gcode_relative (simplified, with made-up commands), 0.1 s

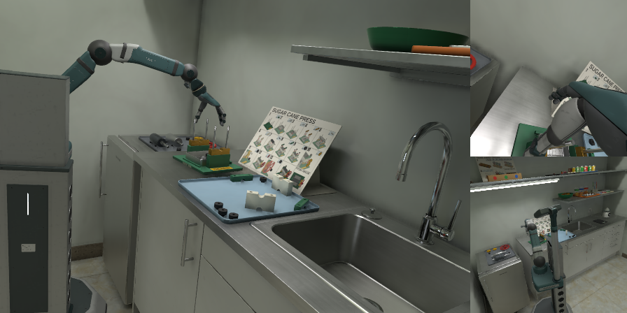R 111 -679 1074, 4 0 -100, 0 -100 0, 96, tips 16 -13 123, 21 105 124, 4 106 125. Base. Camera -1581 -329 1371, 93 -27 -25, -25 -96 12

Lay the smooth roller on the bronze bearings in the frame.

G91 G1 X0.8 Y0.2 Z0.1
M100 (base) 20.2 0.2 1.6
